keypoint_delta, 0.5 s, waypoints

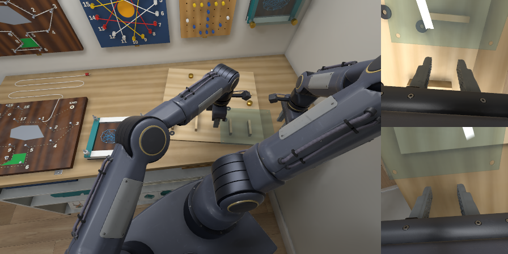R 365 629 401, 0 100 0, 7 0 100, 40. L 101 620 416, 0 100 -1, -7 -1 -100, 40. Base. Head -36 58. Camera 690, 0 85 53, 100 0 0

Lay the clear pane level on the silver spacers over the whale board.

R499500498499500500499500500 L499509500501501502501500502 B500500500 E500500
